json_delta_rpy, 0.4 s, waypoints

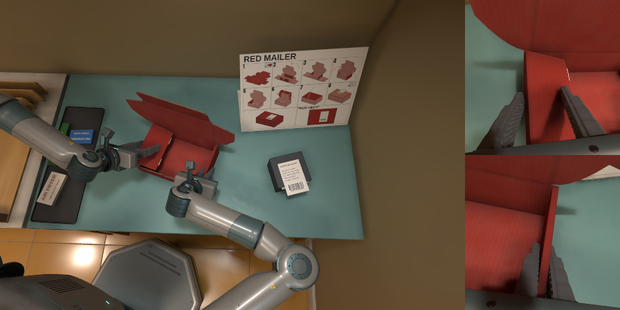R 611 -119 829, 62 6 -78, 14 -99 4, 10. L 584 104 882, 64 -10 -76, 12 -97 23, 59. Base. Camera 395 -320 1759, 31 15 -94, 44 -90 0

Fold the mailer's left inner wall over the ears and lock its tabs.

{"right": {"position": {"x": 0.3, "y": 0.6, "z": -0.9}, "rotation": {"roll": -0.6, "pitch": 0.0, "yaw": 0.1}, "grip": 0.06}, "left": {"position": {"x": 1.0, "y": -0.3, "z": -8.1}, "rotation": {"roll": 2.3, "pitch": 0.7, "yaw": -0.2}, "grip": 0.45}, "base": {"forward": 0.0, "left": 0.1, "turn_left": 0.0}}
